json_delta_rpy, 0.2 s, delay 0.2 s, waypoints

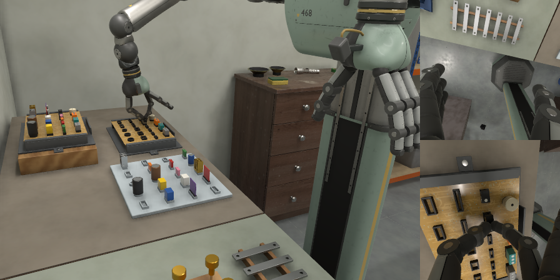R 404 -510 53, -21 1 -98, -97 16 21, 0, tips 0 -7 143, 23 98 133, 0 8 147, -23 101 131. L 399 313 271, 0 1 -100, 0 -100 -1, 126, tips 0 76 145, 23 -74 147, 0 -74 147, -23 -74 147. Base. Camera 860 598 433, -52 -77 -37, -84 55 3

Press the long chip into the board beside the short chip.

{"right": {"position": {"x": -1.7, "y": 1.1, "z": 8.0}, "rotation": {"roll": 0.2, "pitch": -0.7, "yaw": 0.0}, "thumb": {"thumb_x": 0.0, "thumb_y": 5.1, "thumb_z": -1.2}, "index": {"index_x": 0.0, "index_y": -0.6, "index_z": 0.7}, "middle": {"middle_x": 0.0, "middle_y": -14.8, "middle_z": -5.4}, "ring": {"ring_x": 0.0, "ring_y": -8.2, "ring_z": 5.8}}, "left": {"position": {"x": 0.6, "y": -2.8, "z": 2.0}, "rotation": {"roll": -0.3, "pitch": -0.2, "yaw": 0.1}}, "base": {"forward": 0.4, "left": -0.3, "turn_left": 0.0}}
